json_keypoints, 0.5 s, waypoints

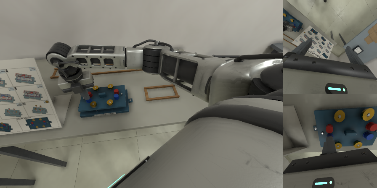R 495 -29 912, 0 0 -100, -31 -95 0, 0. L 410 368 1353, 0 0 -100, 0 100 0, 110. Base. Head -36 52. Camera 100 -44 1329, 50 -36 -79, -59 -81 0
{"right": {"points": [494.4, -29.5, 1031.9, 497.8, -19.8, 911.9, 491.6, -38.8, 911.9]}, "left": {"points": [410.3, 367.9, 1473.0, 410.3, 432.9, 1353.1, 410.4, 302.9, 1353.0]}, "base": [0.0, 0.0, 0.000], "head": [-0.630, 0.909]}

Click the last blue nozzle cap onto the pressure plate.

{"right": {"points": [494.1, -29.9, 1017.6, 497.4, -20.3, 897.7, 491.2, -39.4, 897.6]}, "left": {"points": [410.8, 367.9, 1472.7, 410.9, 432.9, 1352.7, 410.9, 302.9, 1352.7]}, "base": [-0.2, 0.0, 0.000]}
